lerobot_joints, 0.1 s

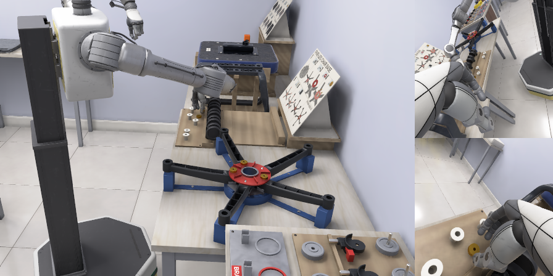R joints 70 14 -82 57 -71 45 125, 574 173 838, 0 0 -100, -10 99 0, 34, tips 14 25 134, 26 76 136, 7 75 135, -10 43 71. L joints 81 120 -90 104 145 -77 -89, 365 580 1092, 0 0 -100, -17 99 0, 4, tips 17 -36 122, 19 -66 124, 7 -47 80, -11 -43 71. Torso joints 758. Base. Camera -117 -1516 1620, 36 81 -46, 92 -38 4
{"right_j1.pos": 69.7, "right_j2.pos": 14.0, "right_j3.pos": -82.1, "right_j4.pos": 57.3, "right_j5.pos": -71.4, "right_j6.pos": 45.2, "right_j7.pos": 125.0, "right_grip.pos": 33, "right_thumb_x.pos": 14.3, "right_thumb_y.pos": 25.0, "right_thumb_z.pos": 134.5, "right_index_x.pos": 25.7, "right_index_y.pos": 75.6, "right_index_z.pos": 135.9, "right_middle_x.pos": 6.8, "right_middle_y.pos": 75.5, "right_middle_z.pos": 135.4, "right_ring_x.pos": -10.4, "right_ring_y.pos": 43.5, "right_ring_z.pos": 71.0, "left_j1.pos": 80.8, "left_j2.pos": 119.6, "left_j3.pos": -90.4, "left_j4.pos": 103.7, "left_j5.pos": 144.7, "left_j6.pos": -77.3, "left_j7.pos": -89.4, "left_grip.pos": 4, "left_thumb_x.pos": 17.3, "left_thumb_y.pos": -36.1, "left_thumb_z.pos": 122.3, "left_index_x.pos": 18.6, "left_index_y.pos": -65.7, "left_index_z.pos": 123.7, "left_middle_x.pos": 7.2, "left_middle_y.pos": -46.9, "left_middle_z.pos": 80.0, "left_ring_x.pos": -10.8, "left_ring_y.pos": -43.1, "left_ring_z.pos": 71.3, "t1.pos": 758.0, "forward.pos": 0.0, "left.pos": 0.0, "turn_left.pos": 0.0}

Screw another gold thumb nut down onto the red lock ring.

{"right_j1.pos": 69.3, "right_j2.pos": 13.5, "right_j3.pos": -82.1, "right_j4.pos": 56.4, "right_j5.pos": -71.3, "right_j6.pos": 45.2, "right_j7.pos": 124.2, "right_grip.pos": 33, "right_thumb_x.pos": 14.6, "right_thumb_y.pos": 24.6, "right_thumb_z.pos": 134.5, "right_index_x.pos": 25.6, "right_index_y.pos": 75.6, "right_index_z.pos": 135.9, "right_middle_x.pos": 7.1, "right_middle_y.pos": 75.1, "right_middle_z.pos": 135.6, "right_ring_x.pos": -10.3, "right_ring_y.pos": 43.5, "right_ring_z.pos": 71.0, "left_j1.pos": 80.8, "left_j2.pos": 119.6, "left_j3.pos": -90.4, "left_j4.pos": 103.7, "left_j5.pos": 144.7, "left_j6.pos": -77.3, "left_j7.pos": -89.4, "left_grip.pos": 4, "left_thumb_x.pos": 17.1, "left_thumb_y.pos": -36.0, "left_thumb_z.pos": 122.3, "left_index_x.pos": 18.3, "left_index_y.pos": -65.3, "left_index_z.pos": 123.6, "left_middle_x.pos": 7.1, "left_middle_y.pos": -47.0, "left_middle_z.pos": 80.3, "left_ring_x.pos": -10.8, "left_ring_y.pos": -43.3, "left_ring_z.pos": 71.0, "t1.pos": 757.9, "forward.pos": 0.1, "left.pos": -0.2, "turn_left.pos": 0.0}
